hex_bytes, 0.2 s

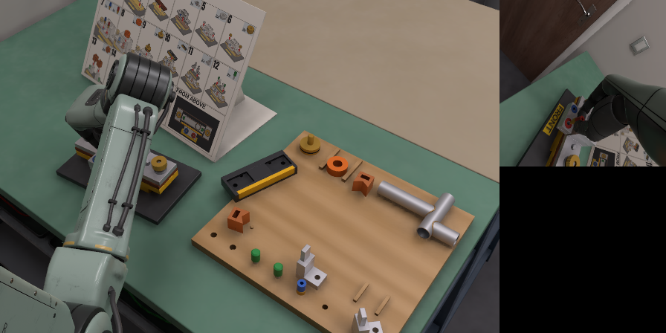R -239 700 703, 10 97 24, -86 -4 52, 0, tips 20 43 148, 21 70 151, 8 53 76, -13 51 67. Base. Camera 819, 0 73 69, 100 1 0

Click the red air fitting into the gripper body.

8177F38247B1802814FFF800800800800800800800800800800800800800800800
